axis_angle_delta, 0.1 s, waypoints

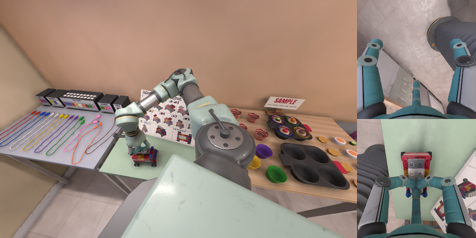R 396 -269 109, 0 0 -100, -7 -100 0, 0, tips 0 -9 130, 6 4 129, -6 3 129. L 270 409 379, 0 0 -100, 25 -97 0, 142, tips 0 82 147, 71 -41 147, -71 -41 147. Base. Head -62 45. Camera 63 -71 675, 33 -62 -71, -88 -47 0

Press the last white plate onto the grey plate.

right position: -0.3 0.2 2.3; rotation: 0.00 0.02 1.00 5.1; gripper: 4.2; thumb: 0.0 -2.3 0.5; index: 2.1 1.2 0.5; middle: -2.1 1.3 0.4
left position: -0.1 0.0 0.0; rotation: -0.65 0.16 -0.75 0.6
base: 0.0 -0.1 0.0
head: 0.6 0.0
